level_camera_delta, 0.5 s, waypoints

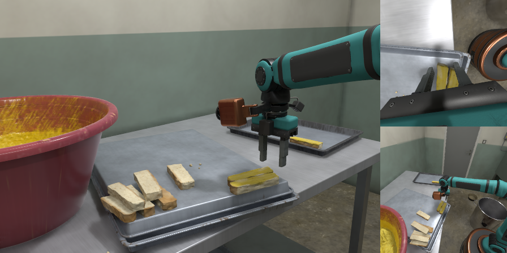R 210 338 853, 0 100 0, 69 0 -72, 48. Camera 442, -1 27 96, 100 3 0

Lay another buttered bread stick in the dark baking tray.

R487530502500497500500
